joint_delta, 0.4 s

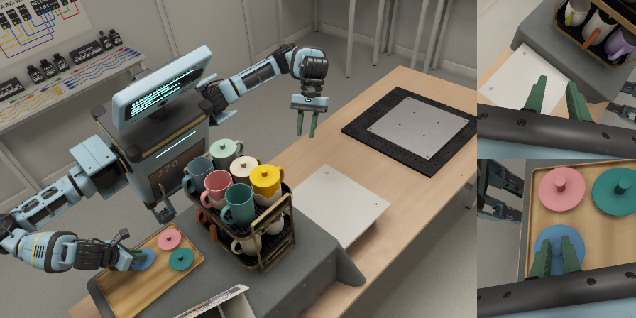R joints 97 94 -78 130 -58 74 -69, 298 -311 254, -12 56 -82, 98 18 -1, 17. L joints 143 70 -97 102 -57 80 -29, 477 309 453, 24 -52 -82, -91 -42 0, 31. Torso joints 449. Base. Camera 1081 -349 1237, -61 38 -69, 65 74 -16

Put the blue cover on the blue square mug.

R523497537504529536532483 B500500500
